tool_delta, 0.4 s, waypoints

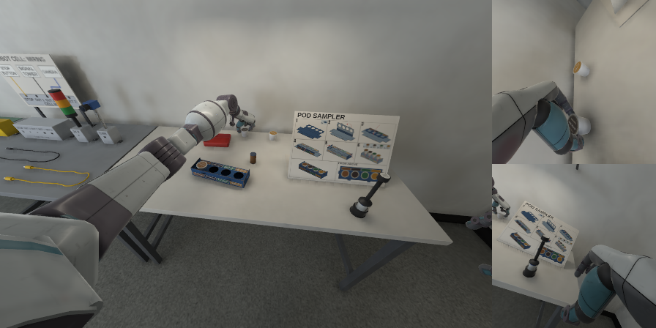R 535 378 164, 2 92 38, 28 -38 88, 49, tips 22 11 153, 22 105 155, 9 54 93. L -7 498 927, -13 90 42, -94 2 -34, 26, tips 22 -25 154, 22 -89 155, 9 -54 89. Base. Head 30 40. Camera 546, 0 64 77, 100 0 0

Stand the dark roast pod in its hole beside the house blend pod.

R500500500500500500501t500500500i500500500m500500500 L488513433500500500498t500498500i500502500m500500500 B500500500
